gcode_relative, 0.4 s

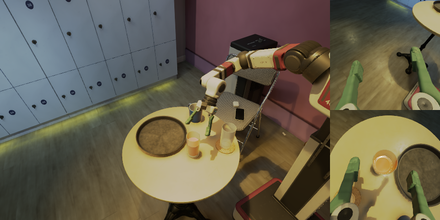R 406 -366 953, 60 19 -78, 30 -95 0, 100. L 480 296 919, 61 -62 -50, -56 -78 28, 100. Camera 785 139 1620, -31 -69 -66, -88 47 -8

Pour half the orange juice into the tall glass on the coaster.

T1 G91 G1 X5.0 Y1.0 Z-14.6
